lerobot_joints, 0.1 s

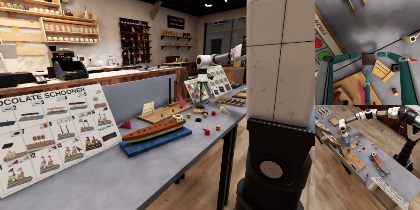R joints 60 65 -60 40 -99 81 30, 526 -674 51, 0 1 -100, -54 84 0, 70, tips 0 -41 199, 36 21 199, -36 21 199. Torso joints 385. Base. Camera -15 354 386, 66 -69 -30, -73 -68 -3
{"j1.pos": 60.0, "j2.pos": 64.7, "j3.pos": -60.1, "j4.pos": 39.8, "j5.pos": -99.2, "j6.pos": 80.8, "j7.pos": 29.9, "grip.pos": 40, "thumb_x.pos": 0.0, "thumb_y.pos": -41.5, "thumb_z.pos": 199.0, "index_x.pos": 35.7, "index_y.pos": 20.7, "index_z.pos": 199.3, "middle_x.pos": -36.3, "middle_y.pos": 21.4, "middle_z.pos": 199.2, "t1.pos": 384.6, "forward.pos": 0.0, "left.pos": 0.0, "turn_left.pos": 0.0}

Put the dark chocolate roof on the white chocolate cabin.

{"j1.pos": 59.6, "j2.pos": 64.6, "j3.pos": -60.3, "j4.pos": 40.4, "j5.pos": -99.5, "j6.pos": 80.4, "j7.pos": 31.7, "grip.pos": 41, "thumb_x.pos": 0.0, "thumb_y.pos": -41.7, "thumb_z.pos": 199.0, "index_x.pos": 35.2, "index_y.pos": 20.1, "index_z.pos": 199.4, "middle_x.pos": -36.6, "middle_y.pos": 21.5, "middle_z.pos": 199.3, "t1.pos": 384.6, "forward.pos": 0.0, "left.pos": 0.1, "turn_left.pos": 0.0}
